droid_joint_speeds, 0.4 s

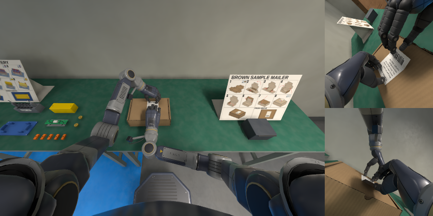R joints 5 22 -82 85 -71 -78 92, 485 65 119, 82 -2 -57, 57 -2 82, 18, tips 14 29 124, 21 63 125, 4 62 125, -13 63 121, -28 65 109. L joints 7 51 -22 56 54 -91 -84, 582 63 96, 16 -3 -99, 13 99 -1, 31, tips 13 -23 125, 21 -69 125, 4 -69 125, -12 -70 122, -27 -72 109. Torso joints 593. Base. Head 0 53. Camera 105 0 647, 61 0 -79, 0 -100 0

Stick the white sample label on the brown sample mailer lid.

[0.03, -0.06, -0.04, 0.06, -0.05, -0.03, -0.04, 0.83, 0.004, 0.004, 0.001, 0.000, 0.000, 0.000, 0.000, 0.000, 0.000, 0.000, 0.000, 0.000, 0.000, 0.000, 0.000, 0.00, 0.00, 0.00, -0.03, 0.00, 0.01, -0.02, 0.67, 0.003, -0.002, -0.002, 0.000, 0.000, 0.000, 0.000, 0.000, 0.000, 0.000, 0.000, 0.000, 0.000, 0.000, 0.000, -0.001, 0.000, 0.000, 0.000, 0.00, 0.00]
